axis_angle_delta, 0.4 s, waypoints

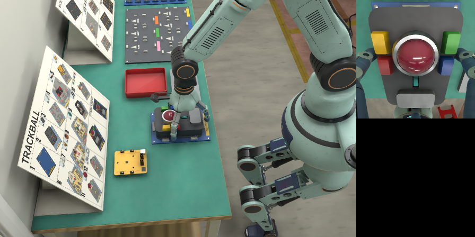R 396 53 37, -1 0 -100, -38 -92 0, 136, tips 0 -76 147, 66 38 147, -66 38 147. Base. Camera 385 809 972, 3 -63 -78, -100 -5 1

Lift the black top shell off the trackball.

position: -0.1 0.0 0.0; rotation: 0.12 -0.95 0.28 0.1; gripper: 11.1; thumb: 0.0 1.3 0.0; index: -1.0 -0.6 0.0; middle: 1.0 -0.6 0.0
